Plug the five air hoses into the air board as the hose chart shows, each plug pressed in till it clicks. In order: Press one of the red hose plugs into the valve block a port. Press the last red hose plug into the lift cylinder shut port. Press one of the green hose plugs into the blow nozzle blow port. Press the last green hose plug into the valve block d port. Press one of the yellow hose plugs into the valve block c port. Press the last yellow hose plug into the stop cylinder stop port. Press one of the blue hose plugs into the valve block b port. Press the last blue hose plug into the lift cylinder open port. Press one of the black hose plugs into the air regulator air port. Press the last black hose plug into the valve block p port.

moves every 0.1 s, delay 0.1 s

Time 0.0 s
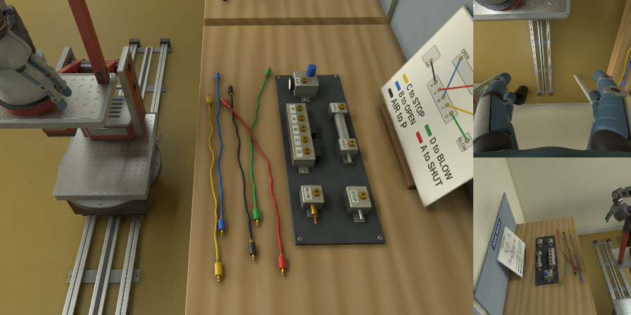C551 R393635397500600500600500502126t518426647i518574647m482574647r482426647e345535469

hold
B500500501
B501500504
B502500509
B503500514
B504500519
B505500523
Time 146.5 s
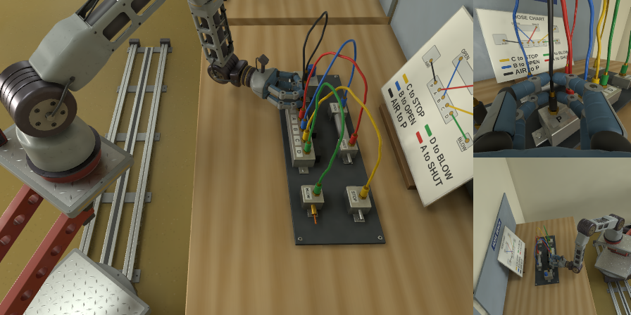C551 R545683450587501451451502413002t519490642i518508642m482513643r482488643e468593462

R503501498
R503501498
hold
R502503498
R502505498
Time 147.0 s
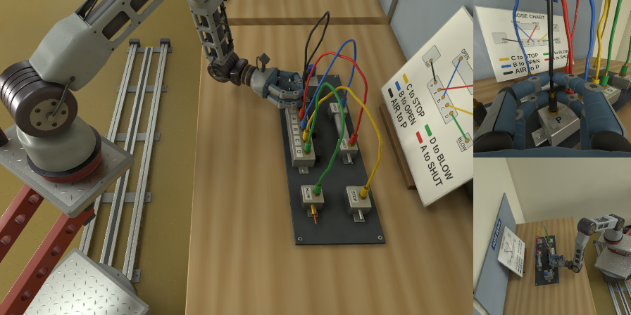C551 R545682450587503452452501413002t519490642i518508642m482512643r482488643e467591462

R502508498
R502511498
R502513498
R503515498
R503515498
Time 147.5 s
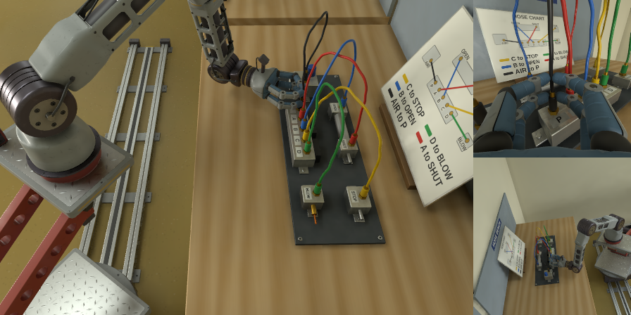C551 R545683450587501451451502413002t519490642i518508642m482513643r482488643e468592462

R502515498r500544468
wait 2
R503509498
R503503498
R502500498m500455467
R502498498
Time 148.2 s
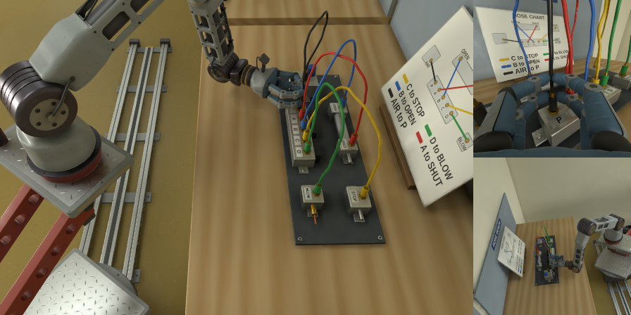C551 R545682450587502452452501413002t519490642i518508642m482513643r482488643e467591462

Rr500544467
R503498498500500499500
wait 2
R501499500t500525485i500464474m500459472r500541472
R500500501t500512495i500480490m500475488r500524488
R499500501t500496503i500504502m500499501r500501501
R497499501t500490504i500512504m500507503r500492503
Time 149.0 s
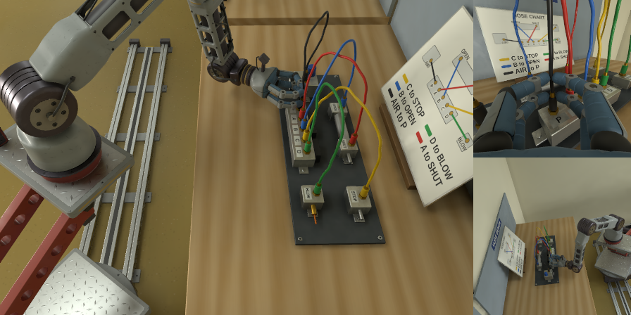C551 R545682450587502452452502413003t519489643i518508642m482513644r482488644e467591462

R489496506498497501500t500486504i500517505m500511503r500488503
R479493512497495503500i500516503m500512502r500488502
R466489519t500495501i500507501m500507501r500494501
R457487523500501500500i500501500m500502500r500499500
R453485526501503499500m500499500
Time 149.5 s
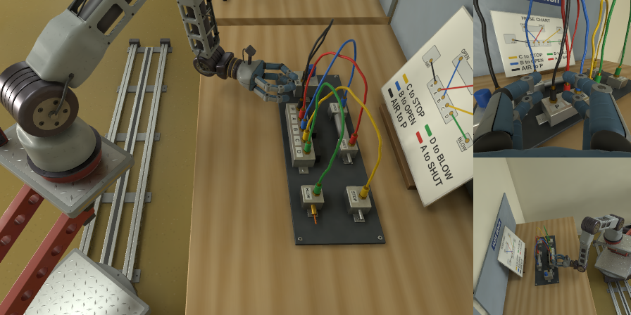C551 R533679457589503456456498410033t519476647i518525647m482525647r482475647e461586465

R455484525501504498500
R462484521501503498500
R471488516501502499500
R484493509
R495498503
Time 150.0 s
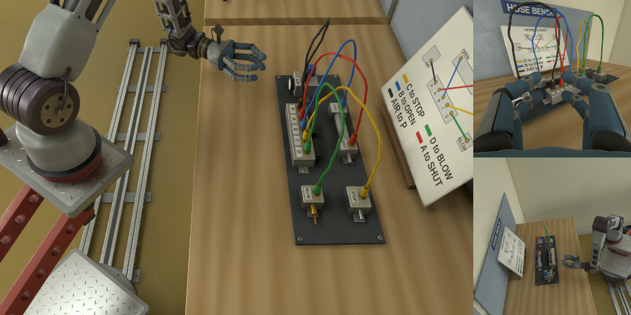C551 R513671468588502452452501412031t519476647i518523647m482523647r482476647e443580474

hold
hold
hold
hold
hold
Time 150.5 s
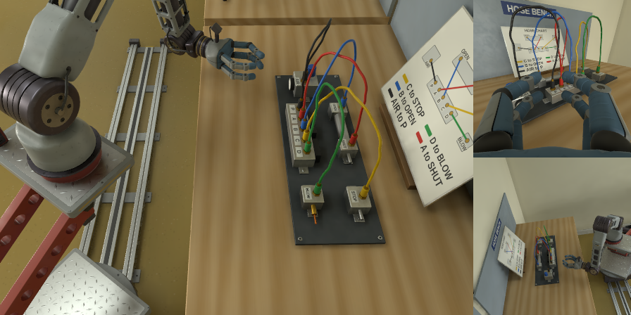C551 R513671468587502451451501413031t519476647i518523647m482523647r482476647e442579474

hold
hold
hold
hold
hold
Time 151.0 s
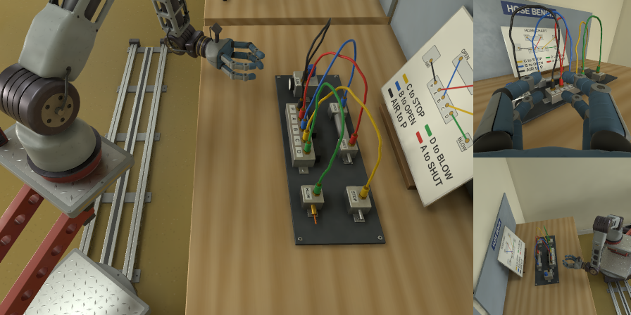C551 R513671468587502451451501413031t519476647i518523647m482523647r482476647e442579474

done
